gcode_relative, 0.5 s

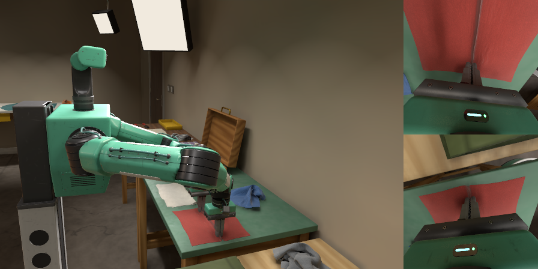R 531 -252 13, 0 0 -100, -100 -4 0, 2. L 520 -49 13, -1 1 -100, -100 -5 1, 2. Base. Camera 150 -1209 648, 29 93 -24, 96 -29 3

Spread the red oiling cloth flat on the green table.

T1 G91 G1 X2.1 Y0.7 Z13.8 A-0.2 B0.0 C0.0 S3.7
T2 G91 G1 X1.8 Y0.0 Z12.8 A0.0 B0.0 C0.0 S4.6
